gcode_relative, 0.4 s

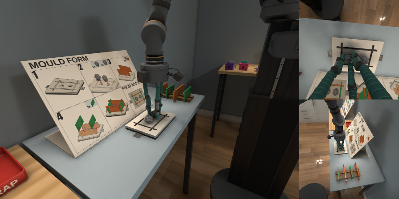R 330 -444 33, 0 -1 -100, 67 75 -1, 29. Camera 768 -179 307, -77 -51 -39, -54 84 -3

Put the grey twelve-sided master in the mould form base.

G91 G1 X0.0 Y0.0 Z0.0 A0.0 B0.0 C0.0 S40.5
